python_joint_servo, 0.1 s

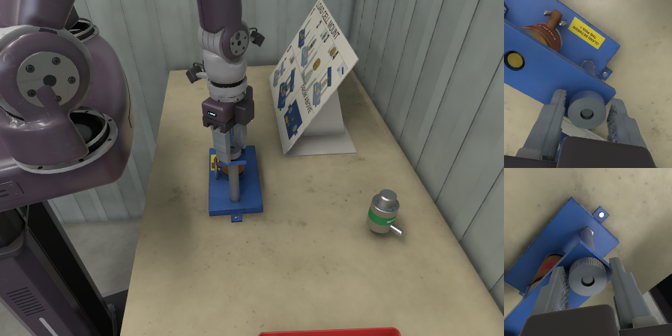R joints -21 29 19 128 -3 5 77, 313 -94 166, -1 -1 -100, -80 -60 1, 44. L joints -23 22 35 106 -1 17 -149, 358 63 167, 0 0 -100, -12 99 0, 45. Torso joints 834. Base. Camera 158 -638 618, 25 70 -67, 93 -36 -2
right.servo_j([-0.363, 0.501, 0.330, 2.238, -0.050, 0.083, 1.335])
right.gripper.move(0.044)
left.servo_j([-0.403, 0.387, 0.616, 1.851, -0.012, 0.289, -2.604])
left.gripper.move(0.045)
torso.move(0.834)
base.move(0.000, 0.000, 0.000)

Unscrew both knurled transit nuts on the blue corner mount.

right.servo_j([-0.362, 0.499, 0.327, 2.249, -0.019, 0.069, 1.228])
right.gripper.move(0.004)
left.servo_j([-0.401, 0.386, 0.615, 1.850, -0.012, 0.291, -2.530])
left.gripper.move(0.005)
